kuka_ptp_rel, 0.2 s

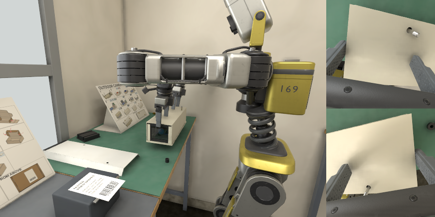R joints 88 58 -91 111 -89 77 44, 427 -208 140, 7 19 -98, 16 -97 -18, 102. L joints 90 32 -94 117 -98 77 94, 386 49 139, 12 -15 -98, 15 -97 17, 102. Torso joints 460. Base. Camera 49 733 368, 43 -87 -23, -90 -44 2

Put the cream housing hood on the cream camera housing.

R: PTP_REL {A1 -0.08, A2 -0.04, A3 -0.04, A4 -0.07, A5 -0.05, A6 -0.08, A7 -0.04}
R: GRIP(99.8)
L: PTP_REL {A1 -0.04, A2 -0.11, A3 -0.03, A4 -0.10, A5 -0.04, A6 -0.03, A7 0.02}
L: GRIP(100.1)
